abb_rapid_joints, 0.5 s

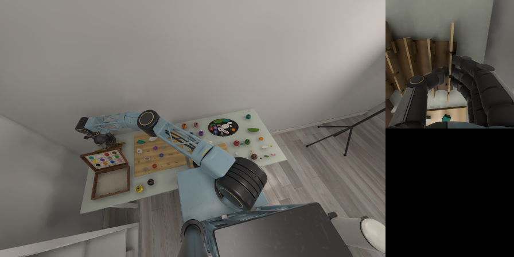R joints -36 96 78 41 -87 76 82, 596 752 36, 5 0 -100, 99 -9 5, 0, tips 0 -11 174, 30 9 177, 0 10 177, -30 10 177. Torso joints 699. Base. Head -12 57. Camera 9 190 977, 53 -11 -84, -20 -98 0
MoveAbsJ [-35.7,96.5,77.6,40.9,-87.4,76.3,82.4], vmax, fine, tool0;
g_MoveTo 0.0;
Set_thumb [0.0,-11.4,174.4];
Set_index [30.3,9.4,177.0];
Set_middle [0.0,9.6,177.1];
Set_ring [-30.3,9.7,177.1];
Set_torso [698.8];
Set_base [0.0,0.0,0.0];
Set_head [-11.7,57.2];

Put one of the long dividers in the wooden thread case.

MoveAbsJ [-33.3,92.0,80.4,48.7,-87.9,80.9,87.1], vmax, fine, tool0;
Set_thumb [0.0,14.4,159.3];
Set_index [30.3,-4.9,170.5];
Set_middle [0.0,-4.9,170.5];
Set_ring [-30.3,-4.9,170.5];
Set_torso [701.1];
